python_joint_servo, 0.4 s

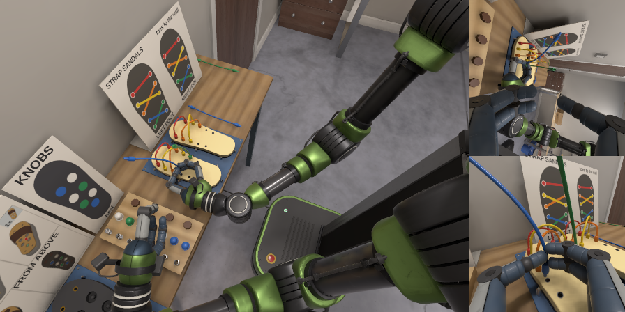R joints -54 13 72 92 46 2, 576 98 897, 85 -53 -6, -53 -85 6, 0, tips 0 -8 130, 12 6 131, -12 8 131. L joints 38 11 101 117 -100 118, 501 274 1063, 30 -89 -34, 10 -33 94, 27, tips 0 23 129, 12 -22 131, -12 -21 131. Torso joints 597. Base. Camera 303 363 1586, 16 -46 -87, -93 -37 3
right.servo_j([-0.950, 0.235, 1.248, 1.600, 0.807, 0.041])
right.gripper.move(0.000)
right.move_thumb(0.000, -0.008, 0.130)
right.move_index(0.012, 0.006, 0.131)
right.move_middle(-0.012, 0.008, 0.131)
left.servo_j([0.672, 0.193, 1.771, 2.035, -1.740, 2.051])
left.gripper.move(0.027)
left.move_thumb(0.000, 0.023, 0.129)
left.move_index(0.012, -0.022, 0.131)
left.move_middle(-0.012, -0.021, 0.131)
torso.move(0.597)
base.move(0.000, 0.000, 0.000)

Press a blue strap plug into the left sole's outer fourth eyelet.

right.move_thumb(0.000, -0.005, 0.128)
right.move_index(0.012, 0.003, 0.130)
right.move_middle(-0.012, 0.005, 0.129)
left.move_index(0.012, -0.022, 0.130)
left.move_middle(-0.012, -0.022, 0.131)
